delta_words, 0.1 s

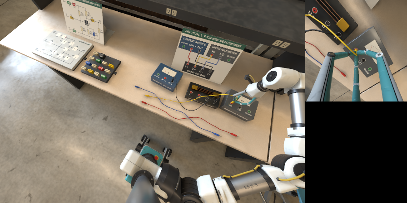R 541 731 291, 0 100 4, 100 0 -10, 1, tips 0 -6 199, 6 5 199, -5 4 199. Base. Camera 848, 0 93 36, 100 1 0

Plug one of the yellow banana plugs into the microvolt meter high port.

R down 14 tipaway 0 open 24t500520491i475485487m526484486 B500500500
